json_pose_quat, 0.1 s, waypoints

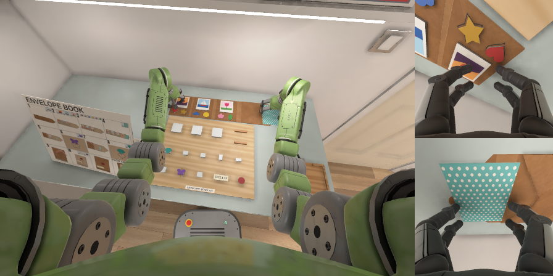R 650 -341 22, 38 -4 -92, 11 99 0, 86, tips 18 -51 146, 18 51 146, -18 50 146, -18 -51 147. L 707 177 28, 40 -1 -92, -39 90 -18, 40, tips 18 28 146, 18 -28 146, -18 -28 146, -18 28 146. Base. Head 0 60. Camera 99 -1 688, 50 0 -87, 0 -100 0
{"right": {"position": [0.650, -0.341, 0.022], "rotation": [0.196, 0.056, 0.979, -0.009], "gripper": 0.086, "thumb": [0.018, -0.051, 0.146], "index": [0.018, 0.051, 0.146], "middle": [-0.018, 0.050, 0.146], "ring": [-0.018, -0.051, 0.147]}, "left": {"position": [0.707, 0.177, 0.028], "rotation": [0.196, -0.212, 0.956, -0.051], "gripper": 0.040, "thumb": [0.018, 0.028, 0.146], "index": [0.018, -0.028, 0.146], "middle": [-0.018, -0.028, 0.146], "ring": [-0.018, 0.028, 0.146]}, "base": [0.000, 0.000, 0.000], "head": [-0.001, 1.050]}

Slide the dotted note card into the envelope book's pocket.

{"right": {"position": [0.651, -0.341, 0.022], "rotation": [0.197, 0.063, 0.978, -0.006], "gripper": 0.088, "index": [0.018, 0.054, 0.146], "middle": [-0.018, 0.051, 0.146]}, "left": {"position": [0.706, 0.177, 0.021], "rotation": [0.192, -0.207, 0.958, -0.054], "gripper": 0.043, "thumb": [0.018, 0.031, 0.147]}, "head": [0.002, 1.033]}
